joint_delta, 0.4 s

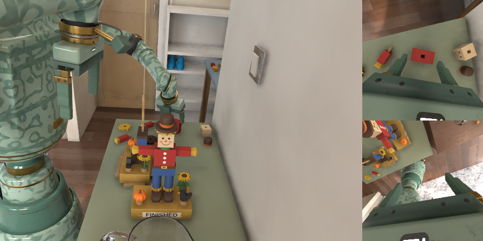R joints 125 57 -94 121 -107 126 -159, 361 -243 394, -9 0 -100, 0 -100 0, 110. L joints 68 46 -85 96 84 -110 -16, 488 319 73, 12 38 -92, 96 -29 1, 76. Torso joints 339. Base. Camera 604 -717 635, -7 88 -48, 99 12 8

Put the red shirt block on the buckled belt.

L488496500480483520490500 B500500500
